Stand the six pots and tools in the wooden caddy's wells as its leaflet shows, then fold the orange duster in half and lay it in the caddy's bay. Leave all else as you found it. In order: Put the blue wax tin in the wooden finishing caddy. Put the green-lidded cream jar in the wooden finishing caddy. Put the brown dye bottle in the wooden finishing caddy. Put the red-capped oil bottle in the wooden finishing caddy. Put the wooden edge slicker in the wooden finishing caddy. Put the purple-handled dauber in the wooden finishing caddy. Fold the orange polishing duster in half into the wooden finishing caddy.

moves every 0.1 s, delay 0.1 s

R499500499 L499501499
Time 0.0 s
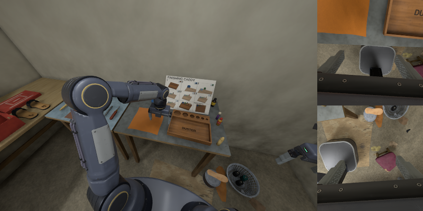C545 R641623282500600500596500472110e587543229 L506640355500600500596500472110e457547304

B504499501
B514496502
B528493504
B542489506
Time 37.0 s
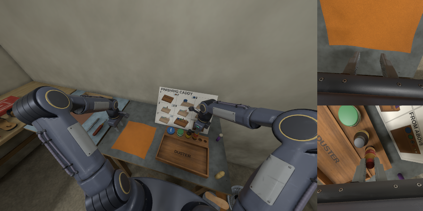C545 R568657344500600500568500574017e590559281 L434667361500600500471500404043e423557303

hold
R500501499
R500503499
R500508498
R500511498
R500512499
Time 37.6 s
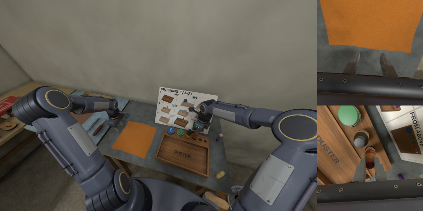C545 R568658344500600500568500574017e590559281 L434667361500600500471500404043e423557303

R500513499
R501515499
R501513499
hold
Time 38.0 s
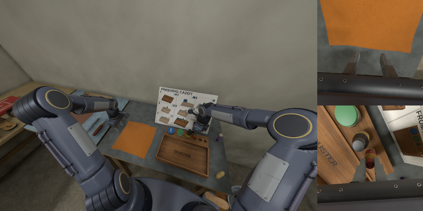C545 R568664344500600500568500574017e590561284 L434667361500600500471500404043e423557303

hold
hold
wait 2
R500501498
hold
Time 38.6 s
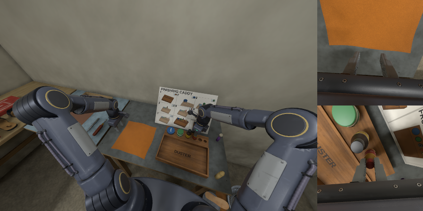C545 R568665344500600500568500574017e590561284 L434667361500600500471500404043e423557303

hold
R501501499
hold
hold
R501501499500500500510
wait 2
R500501499
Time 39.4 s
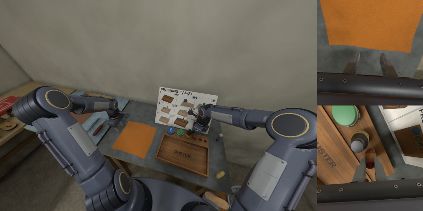C545 R568665344499600500568501574022e590561284 L434667361500600500471500404043e423557303

hold
hold
hold
R501488496
R503475491501500500506
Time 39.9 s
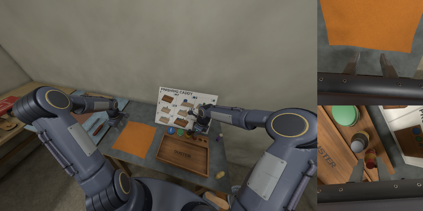C545 R568665344500600499568501574027e590561284 L434667361500600500471500404043e423557303

R508471477
R513476463500500500512
R516486453
R517493449500500500518
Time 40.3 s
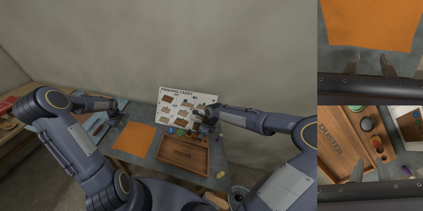C545 R571655336500600500568500574027e591554273 L434667361500600500471500404043e423557303

R518498447
R517499447499500500506
R517499446
R517499447499500500505
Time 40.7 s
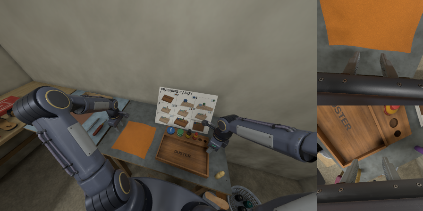C545 R578653312500600500568500574051e592547254 L434667361500600500471500404043e423557303

R517500448
R517502449500500500503
R513507459
R509511472
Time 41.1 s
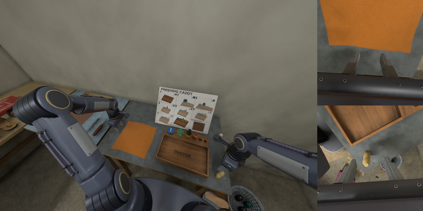C545 R584653294500600500568500574059e588543234 L434667361500600500471500404043e423557304

R505509486
hold
hold
hold
R501516500500500500486
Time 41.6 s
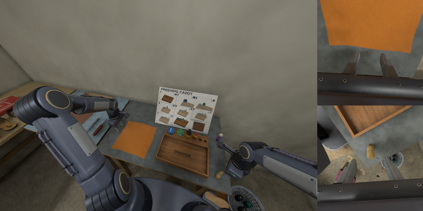C545 R586655286500600500568500574059e587543230 L434667361500600500471500404043e423557304

R502530500500500500476
R501537500
R500532499500500500473
R500521499
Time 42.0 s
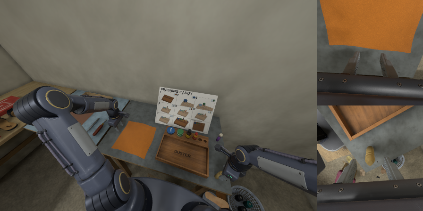C545 R587665287500600500568501573059e591545239 L434667361500600500471500404043e423557304

R500511499
hold
hold
hold
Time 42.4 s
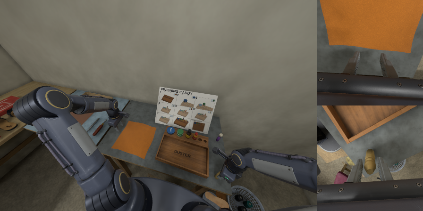C545 R587670287500600500568501574032e594546245 L434667361500600500471500404043e423557304

R500501499500500500484
hold
hold
hold
hold
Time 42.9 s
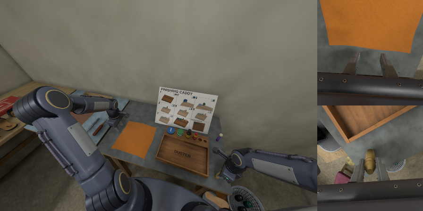C545 R587670287500600500568501574022e594546245 L434667361500600500471500404043e423557304

hold
R500501499500500500493
R500501499500500500504
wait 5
R500488501
R499475504
R497466515
R495467528
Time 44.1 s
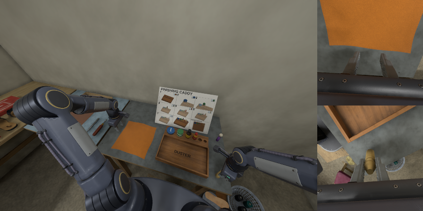C545 R587665287500600500568500573022e592545240 L434667361500600500471500404043e423557304

R493473541
R491484547
R490493551
R490498552
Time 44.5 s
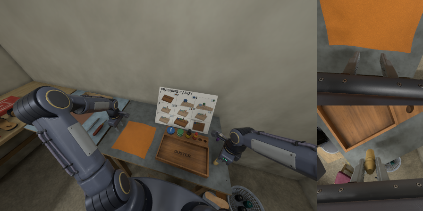C545 R584654303500600499568501574022e592545244 L434667361500600500471500404043e423557304

R490501552
R490502552
R490505552
R491509549
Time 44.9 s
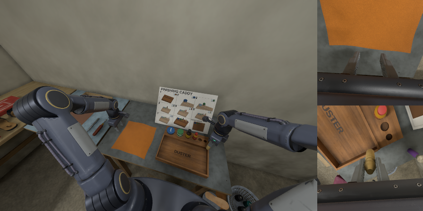C545 R580654324499600499568501574022e594551262 L434667361500600500471500404043e423557303

R494514535
R496517521
R498512509
hold
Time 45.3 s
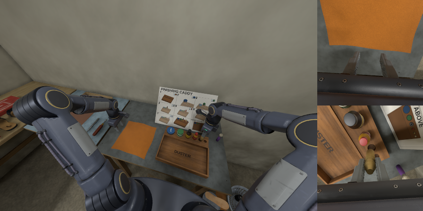C545 R578657339499600499568501574022e593557276 L434667361500600500471500404043e423557303

hold
hold
R501501499
hold
R501501499
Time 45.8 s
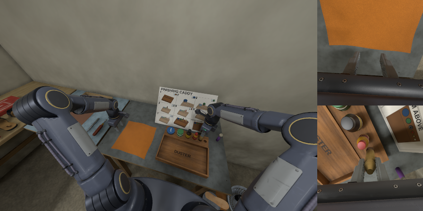C545 R577660341500600500568501574022e593558277 L434667361500600500471500404043e423557303

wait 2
R501505499
R501510499
R500513499
R500512499
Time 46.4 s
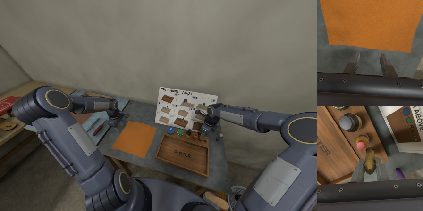C545 R578661341500600499568501574022e593559278 L434667361500600500471500404043e423557303

R500513499
R501514499
R501510498
R500504499501500500500
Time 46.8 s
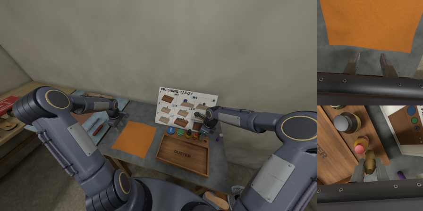C545 R578667341500600499568501574022e593561281 L434667361500600500471500404043e423557303

hold
hold
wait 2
R500501499500500500510
hold
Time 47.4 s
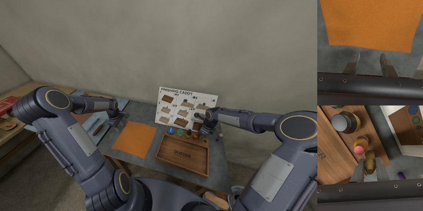C545 R578667341500600500568500574022e593561281 L434667361500600500471500404043e423557303

hold
hold
hold
hold
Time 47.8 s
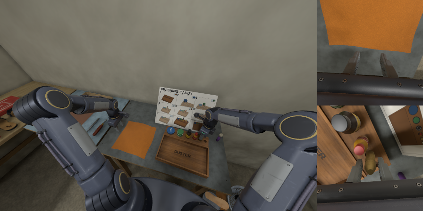C545 R577668341500600500568500574032e593561281 L434667361500600500471500404043e423557303

hold
hold
hold
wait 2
R500487499
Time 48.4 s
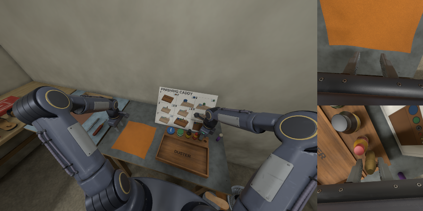C545 R577668341500600500568500574032e593561281 L434667361500600500471500404043e423557303

R502473499500500500505
R513465500501498500500
R526467501500497500514
R541481502500496500500
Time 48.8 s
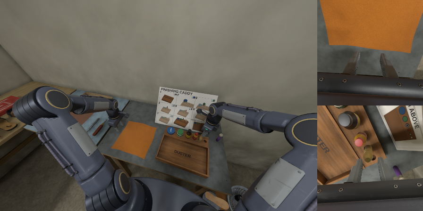C545 R581657341500600500566500575032e594558276 L434667361500600500471500404043e424557303

R550496503500494500522
R556505503500494500500
R554506503500494500504e521514500
R542510502500495500500
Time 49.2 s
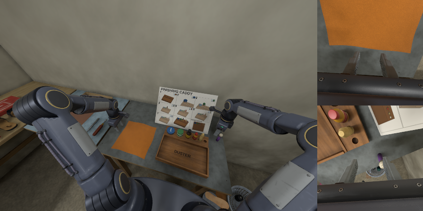C545 R601654343500600500561500579058e599559273 L434667361500600500471500404043e423557303

R528515501
R512512500
R505505499
hold
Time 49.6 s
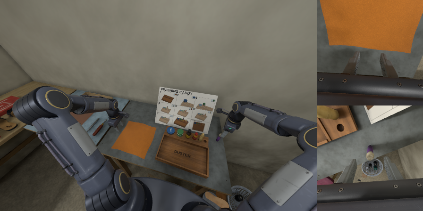C545 R611659343499600500558501582058e605564274 L434667361500600500471500404043e423557303

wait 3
R499500499
R498500500500499500500
hold
hold
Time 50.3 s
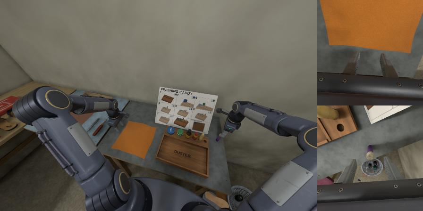C545 R611658343500600500557500582058e605564274 L434667361500600500471500404043e423557303

hold
R500512498500500500484
R500522498500500500475
R501527499
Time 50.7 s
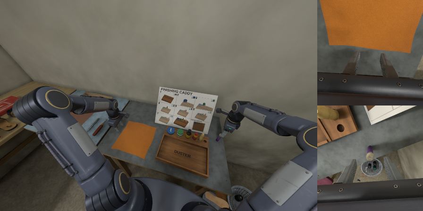C545 R611660343500600500557500582058e605564274 L434667361500600500471500404043e423557303

R501523499500500500472
R500516499
R500508499
hold
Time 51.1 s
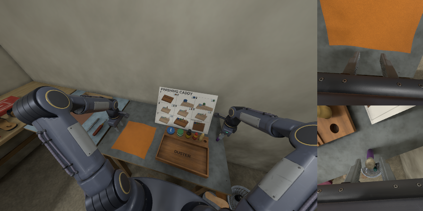C545 R611669343499600499557501582031e606568277 L434667361500600500471500404043e423557303

hold
hold
R500500499501500500484
hold
hold
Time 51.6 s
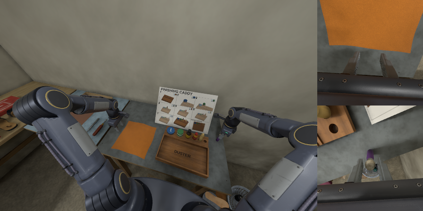C545 R611669343500600500557500582030e607568277 L434667361500600500471500404043e423557303

R500501500
hold
hold
hold
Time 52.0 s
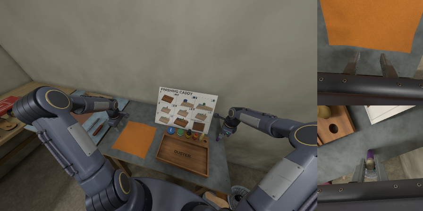C545 R611669343500600500557500582020e607568277 L434667361500600500471500404043e423557303

hold
R496490498
R491478497
R477472494
R464476491
